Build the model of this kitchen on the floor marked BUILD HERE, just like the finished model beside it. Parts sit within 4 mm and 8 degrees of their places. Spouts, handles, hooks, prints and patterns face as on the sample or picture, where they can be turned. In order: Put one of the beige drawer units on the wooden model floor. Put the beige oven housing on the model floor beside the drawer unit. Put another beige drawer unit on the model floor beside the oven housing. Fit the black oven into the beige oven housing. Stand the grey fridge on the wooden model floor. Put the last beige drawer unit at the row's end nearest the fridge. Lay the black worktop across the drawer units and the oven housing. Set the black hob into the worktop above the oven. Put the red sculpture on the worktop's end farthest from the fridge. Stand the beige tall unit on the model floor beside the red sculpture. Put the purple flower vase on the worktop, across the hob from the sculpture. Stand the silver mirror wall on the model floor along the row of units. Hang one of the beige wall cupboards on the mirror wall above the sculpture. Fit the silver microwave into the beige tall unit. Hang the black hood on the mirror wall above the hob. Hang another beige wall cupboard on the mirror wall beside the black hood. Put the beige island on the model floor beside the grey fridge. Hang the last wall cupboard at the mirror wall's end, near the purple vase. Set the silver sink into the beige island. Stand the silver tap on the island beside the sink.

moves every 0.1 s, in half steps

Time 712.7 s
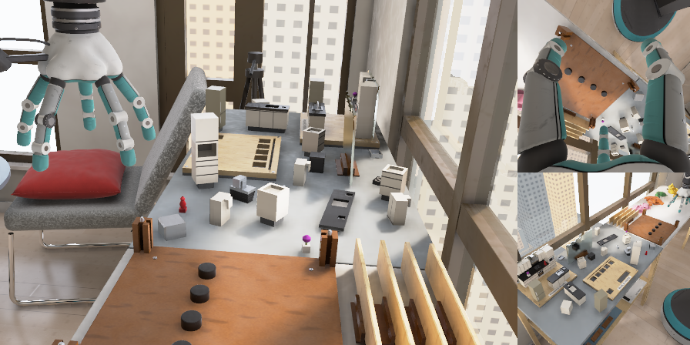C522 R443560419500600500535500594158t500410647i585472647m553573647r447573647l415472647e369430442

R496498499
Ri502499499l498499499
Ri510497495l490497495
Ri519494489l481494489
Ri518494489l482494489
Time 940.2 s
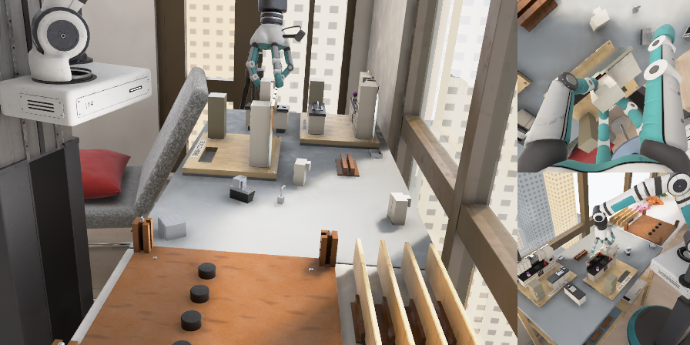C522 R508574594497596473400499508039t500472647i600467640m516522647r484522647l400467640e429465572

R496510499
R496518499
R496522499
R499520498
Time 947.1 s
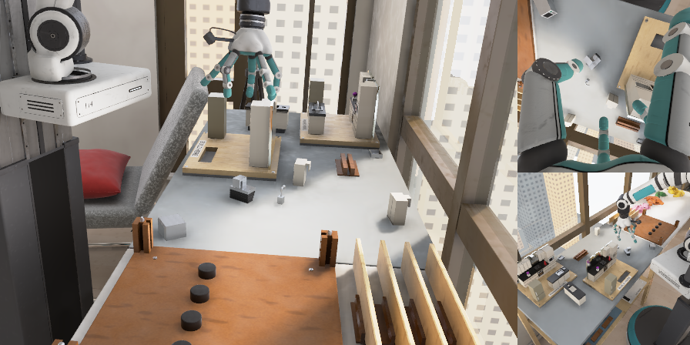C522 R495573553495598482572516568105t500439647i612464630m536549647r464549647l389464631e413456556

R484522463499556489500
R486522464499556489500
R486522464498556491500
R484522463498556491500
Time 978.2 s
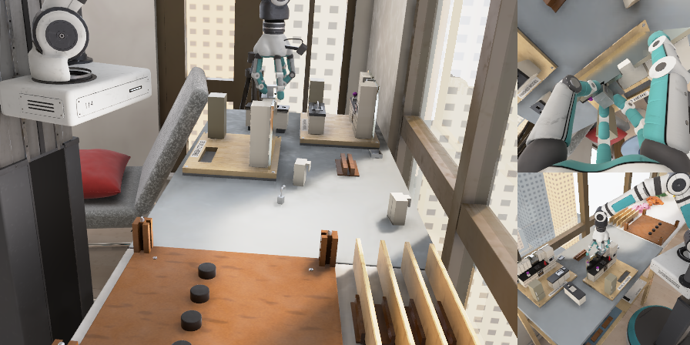C522 R512580604501600500400501509028t500478646i593470643m514518647r488518647l407470643e430465571

R499510498
R496512499
R496512499
R496510499
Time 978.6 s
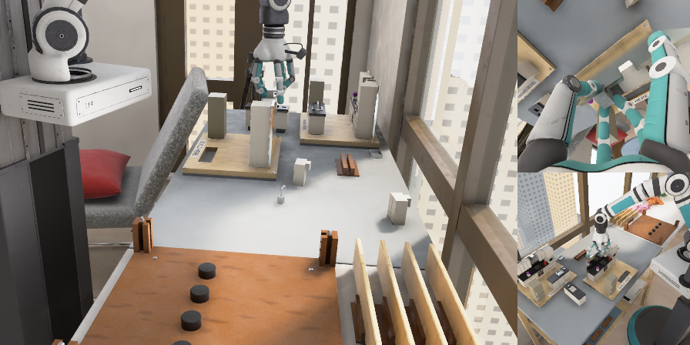C522 R512583604501600500400501509028t500478646i593470643m514518647r488518647l407470643e431466571

R498508500
R496508499
R496506499
R496506499
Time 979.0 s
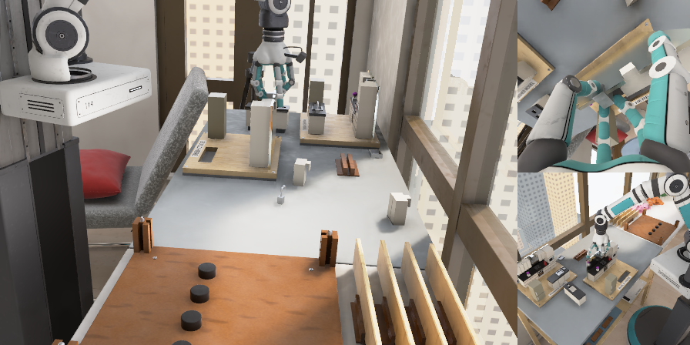C522 R512585605501600500400501509028t500478646i593470643m514518647r487518647l407470643e432466571

R497506497
R497508497
R498508500
R498504500
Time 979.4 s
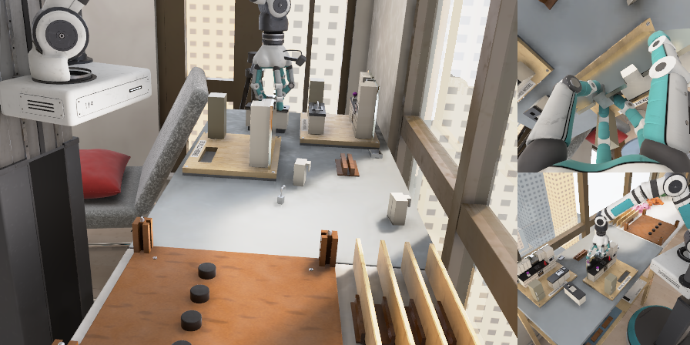C522 R512587605501600500400501509028t500478646i593470643m513518647r487518647l407470643e433467572

Rm497496498r501496498
hold
hold
Rt500503499m499498499r501499499
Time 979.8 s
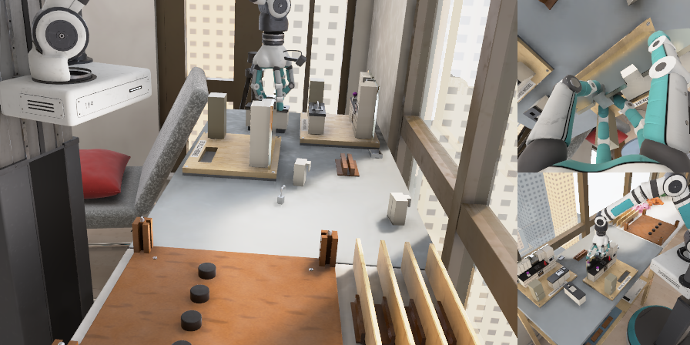C522 R512587604501600500400501509028t500478646i593470643m513518647r487518646l407470643e433467572

R496500499t500501500m501500500r501500500
Rt500499500r500501500
Rm501501500
R499498498t500499500r499501500
Rt500498500m501501500r499501500
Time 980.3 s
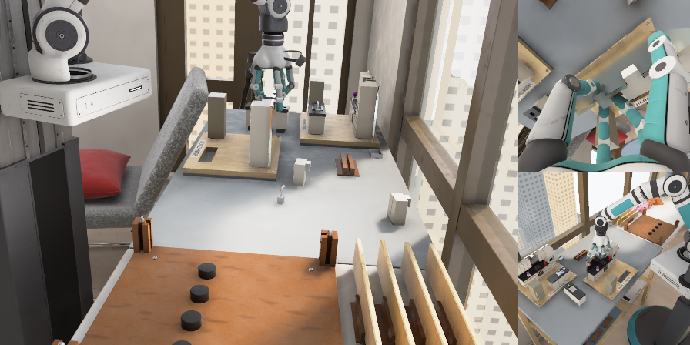C522 R512588604501600500400501509031t500476647i593470643m514519647r487519647l407470643e433467572

Rt500494500i501500499m503504500r497504500l499500499
Rt500493500i510497494m504505500r496505500l490497494
Rt500495500i514495491l485495490
Ri515495490m502503500l485495490
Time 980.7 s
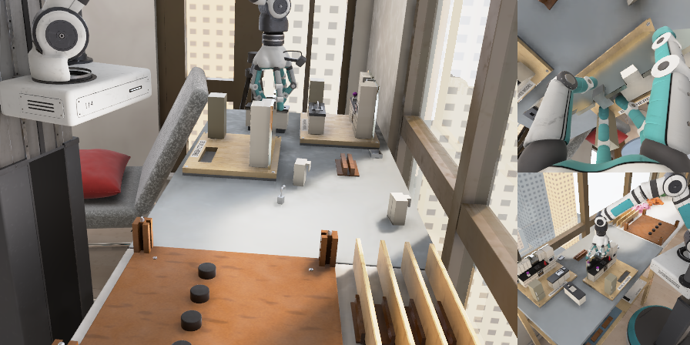C522 R512588604501600500400501509042t500470647i601468639m517523647r483523647l400467639e433467572

Ri511496492l489497492
Ri506498494l493498494
Ri503499497
Ri503499497
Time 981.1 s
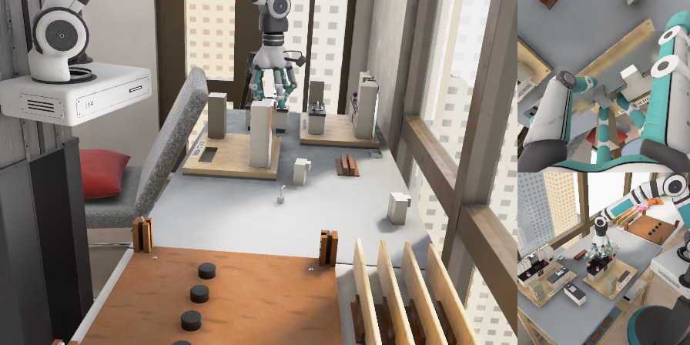C522 R512588604501600500400501509044t500470647i609465632m518525647r482524647l390464631e433467572

Rl497499497
hold
hold
R496488499i503499497
R496474499l497499497
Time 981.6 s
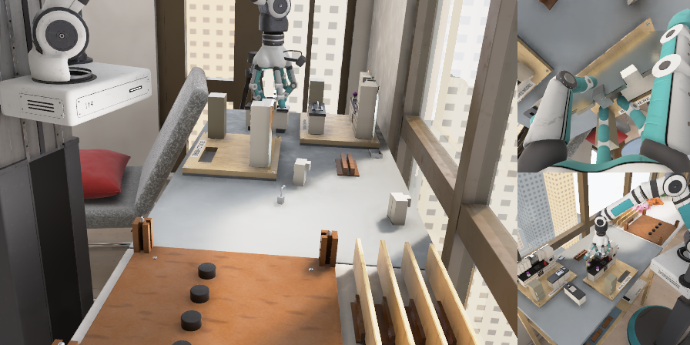C522 R512587604501600500400501509044t500470647i611464631m518525647r482524647l389464631e433467572

R498454500
R501442494t500499500m500501500r499501500
R511444472493504502500t500495500m502504500r497504500
R524456446486506505500t500493500m504506500r496506500
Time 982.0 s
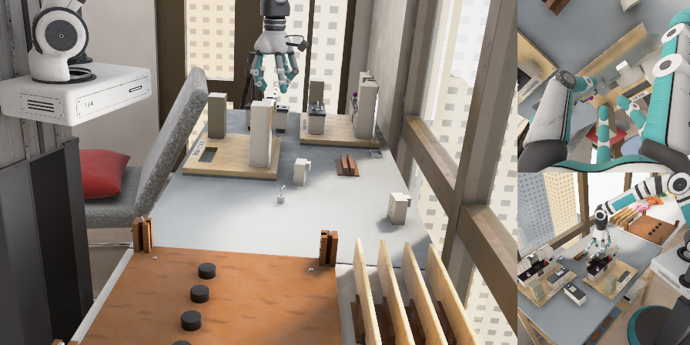C522 R513576602501600498400501510047t500468647i612464630m518526647r482525647l389464631e429465570

R535468432483508504500
R539478427481508503500
R540490421479510503500
R541508417477510502500r499501500
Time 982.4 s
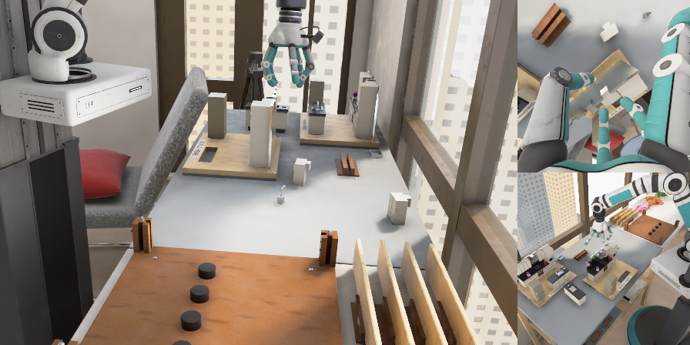C522 R521572586497599484401499516058t500463647i612464630m522531647r478530647l388464630e434467568

R538534423481508503500
R533558434485506502500
R524576446490504500500
R516586459
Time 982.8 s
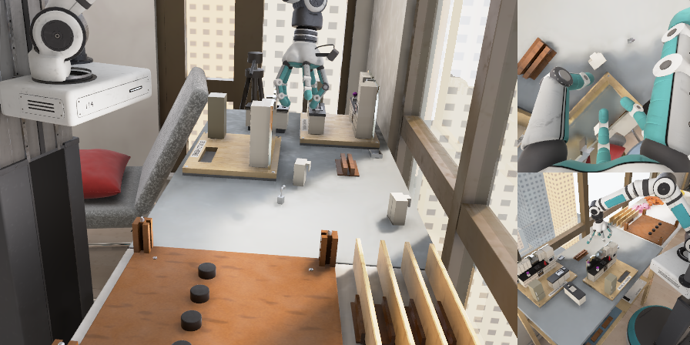C522 R529583571494596473402499521059t500463647i612464630m522531647r478531647l388464630e445475567

R515590465
R514590468
R510580476
R504566483
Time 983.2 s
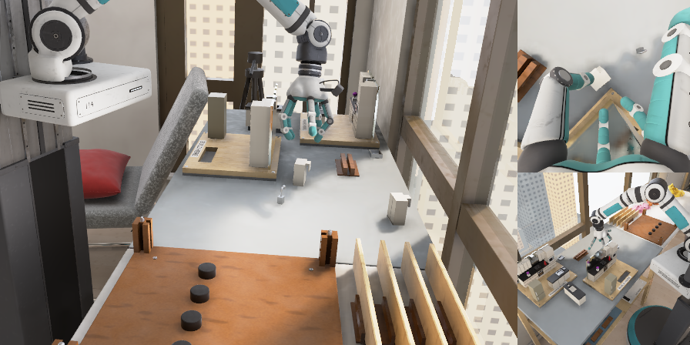C522 R532603564494596473402500522059t500463647i612464630m522531647r478531647l388464630e454484565

R500546490
R499528496
R496510499
hold
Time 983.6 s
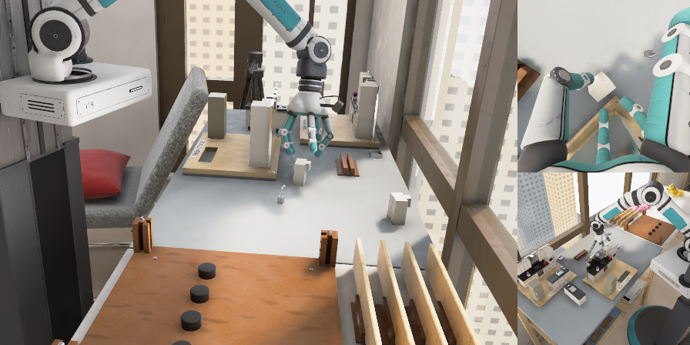C522 R533610563494596473402500521059t500463647i612464630m522531647r478531647l388464630e457487565

hold
R498498500
hold
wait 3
R498506500
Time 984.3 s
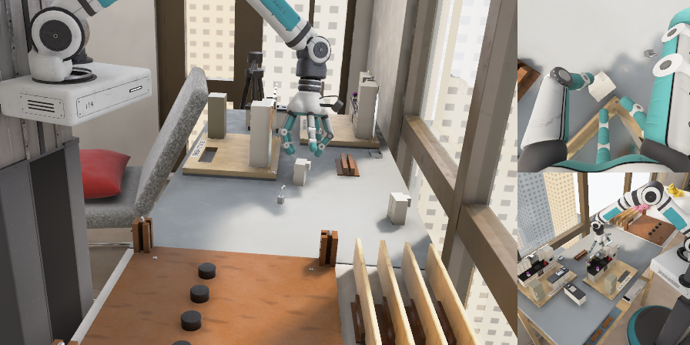C522 R533610563494596473402500521059t500463647i612464630m522531647r478531647l388464630e457487565

R498516500
R498530500
R498536500t500502500i501500499m499498500r501498500l499499499
R498532500t500501500m499499500r501499500
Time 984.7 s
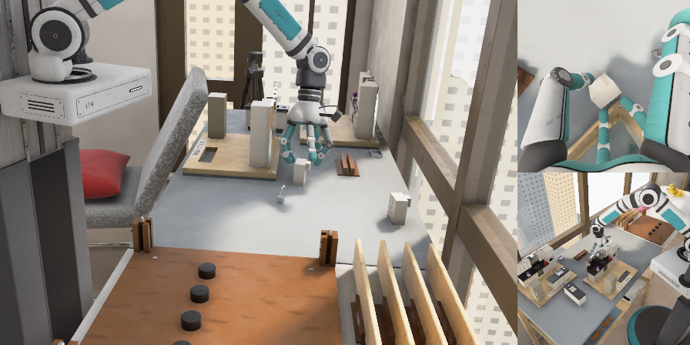C522 R533617564494596473402500521058t500463647i611464631m522530647r478530647l388464630e459491566

R498520500t500504499i500500499m497496499r503497499l500500499
R496510499t500501500i502499498m499498500r501499500l499500499
Rt500501500
Rt500504499i502499498m498497499r502497499l501501501
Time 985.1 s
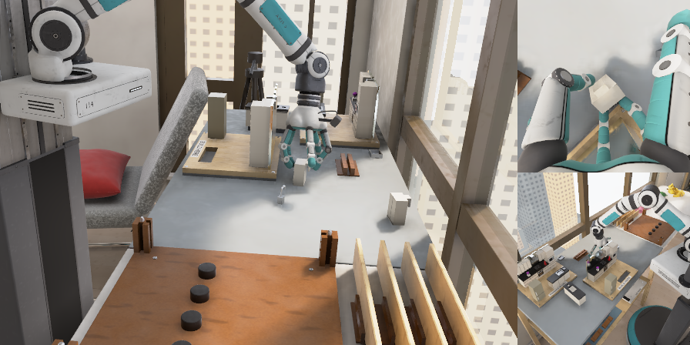C522 R533620564494596473402500521054t500465646i611464631m520528647r479529647l387463629e460492566

Rt500503500i502499498m498498500r501498500l499500500
Rt500505500m497496500r503495500
hold
Rt500504500m497496500r503496500
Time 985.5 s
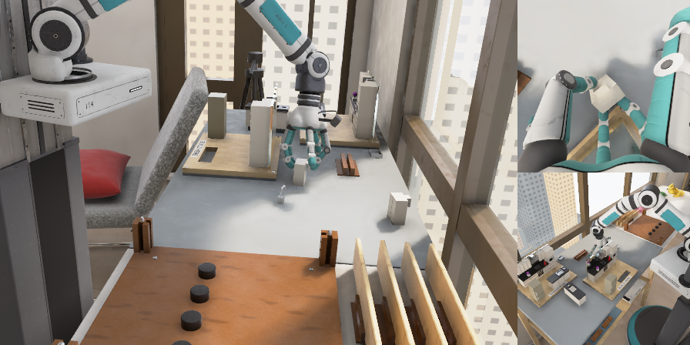C522 R533620564494596473402500521044t500470646i612463630m518524647r482525647l387464629e460492566

Rt500504500i501500499m497496500r503496500
Rt500504500m497496500r503496500
Rt500502499m499498499r501498499l501500501
Rt500505498i498501502m498496498r502497498l505502505
R498496500t500505497i495501504l506502505
